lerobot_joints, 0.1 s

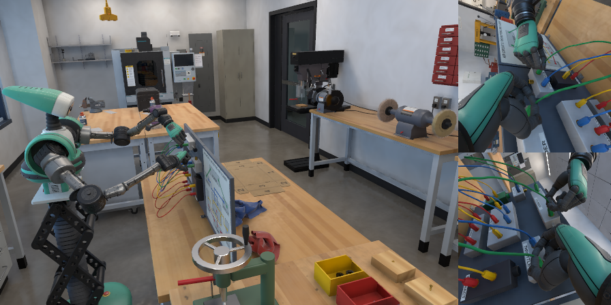R joints 44 46 -30 88 103 -46 -76, 615 -181 276, 63 31 -71, 14 86 50, 0, tips 17 40 106, 20 51 108, 7 45 63, -10 43 57, -22 41 51. L joints 76 7 -46 69 61 -75 -49, 613 -57 349, 50 4 -86, -6 100 1, 0, tips 17 -39 106, 19 -50 108, 6 -45 63, -10 -43 56, -22 -41 51. Torso joints 381. Base. Camera 383 -1739 854, 26 91 -31, 96 -29 -4
{"right_j1.pos": 44.1, "right_j2.pos": 45.9, "right_j3.pos": -30.1, "right_j4.pos": 87.8, "right_j5.pos": 102.5, "right_j6.pos": -46.3, "right_j7.pos": -76.4, "right_grip.pos": 0, "right_thumb_x.pos": 17.4, "right_thumb_y.pos": 40.3, "right_thumb_z.pos": 106.0, "right_index_x.pos": 19.6, "right_index_y.pos": 51.1, "right_index_z.pos": 107.8, "right_middle_x.pos": 6.8, "right_middle_y.pos": 44.9, "right_middle_z.pos": 63.5, "right_ring_x.pos": -10.2, "right_ring_y.pos": 42.9, "right_ring_z.pos": 56.6, "right_little_x.pos": -22.1, "right_little_y.pos": 41.5, "right_little_z.pos": 51.3, "left_j1.pos": 76.5, "left_j2.pos": 7.0, "left_j3.pos": -46.1, "left_j4.pos": 69.0, "left_j5.pos": 61.2, "left_j6.pos": -75.2, "left_j7.pos": -49.5, "left_grip.pos": 0, "left_thumb_x.pos": 17.4, "left_thumb_y.pos": -38.7, "left_thumb_z.pos": 106.2, "left_index_x.pos": 19.3, "left_index_y.pos": -50.1, "left_index_z.pos": 107.8, "left_middle_x.pos": 6.5, "left_middle_y.pos": -44.7, "left_middle_z.pos": 63.2, "left_ring_x.pos": -10.3, "left_ring_y.pos": -42.9, "left_ring_z.pos": 56.3, "left_little_x.pos": -22.1, "left_little_y.pos": -41.3, "left_little_z.pos": 51.1, "t1.pos": 380.8, "forward.pos": 0.0, "left.pos": 0.0, "turn_left.pos": 0.0}

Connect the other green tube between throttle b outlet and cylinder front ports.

{"right_j1.pos": 44.0, "right_j2.pos": 45.9, "right_j3.pos": -30.1, "right_j4.pos": 88.0, "right_j5.pos": 102.5, "right_j6.pos": -46.3, "right_j7.pos": -76.3, "right_grip.pos": 3, "right_thumb_x.pos": 17.4, "right_thumb_y.pos": 31.3, "right_thumb_z.pos": 106.0, "right_index_x.pos": 17.6, "right_index_y.pos": 62.2, "right_index_z.pos": 107.8, "right_middle_x.pos": 5.8, "right_middle_y.pos": 43.9, "right_middle_z.pos": 73.5, "right_ring_x.pos": -10.2, "right_ring_y.pos": 40.9, "right_ring_z.pos": 61.6, "right_little_x.pos": -21.1, "right_little_y.pos": 39.5, "right_little_z.pos": 58.3, "left_j1.pos": 76.5, "left_j2.pos": 6.9, "left_j3.pos": -46.2, "left_j4.pos": 69.1, "left_j5.pos": 61.2, "left_j6.pos": -75.1, "left_j7.pos": -49.5, "left_grip.pos": 2, "left_thumb_x.pos": 17.4, "left_thumb_y.pos": -31.7, "left_thumb_z.pos": 106.2, "left_index_x.pos": 17.3, "left_index_y.pos": -62.1, "left_index_z.pos": 107.8, "left_middle_x.pos": 6.5, "left_middle_y.pos": -44.7, "left_middle_z.pos": 70.2, "left_ring_x.pos": -10.3, "left_ring_y.pos": -40.9, "left_ring_z.pos": 64.3, "left_little_x.pos": -21.1, "left_little_y.pos": -39.3, "left_little_z.pos": 59.1, "t1.pos": 380.8, "forward.pos": 0.2, "left.pos": 0.0, "turn_left.pos": 0.0}
